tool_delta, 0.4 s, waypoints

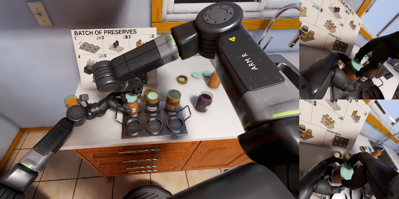R -82 453 401, 0 100 1, 50 0 87, 50, tips 15 12 125, 24 77 126, 7 77 125, -10 42 56, -22 42 51. L -89 496 400, 96 28 -2, -2 0 -100, 75, tips 15 -2 124, 24 -92 125, 7 -92 125, -10 -40 66, -21 -39 60. Base. Head -20 50. Camera 566, 0 76 64, 100 0 0

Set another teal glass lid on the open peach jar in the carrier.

R500501486500500499506t500496500i500504500m500504500r500500500l500500500 L501500500500500500471t500483500i499512500m500511500r500500499l500499499 B500500500
